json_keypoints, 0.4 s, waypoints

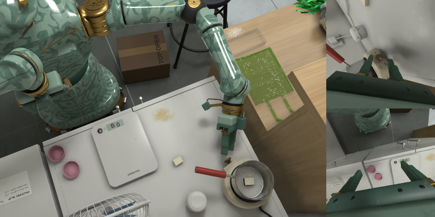R 411 28 205, 0 0 -100, 0 100 0, 110. L 711 471 49, 75 -38 -54, -16 69 -71, 42. Camera 798 202 997, -30 13 -95, 39 92 1
{"right": {"points": [410.9, 28.3, 324.8, 410.9, -36.8, 204.8, 410.8, 93.2, 204.7]}, "left": {"points": [620.2, 516.1, 113.8, 705.7, 492.3, 27.2, 715.9, 449.5, 71.5]}}

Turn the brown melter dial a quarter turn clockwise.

{"right": {"points": [411.0, 28.1, 324.8, 410.9, -36.9, 204.8, 410.9, 93.1, 204.7]}, "left": {"points": [645.8, 502.5, 99.7, 731.4, 477.5, 14.0, 741.1, 436.7, 56.2]}}
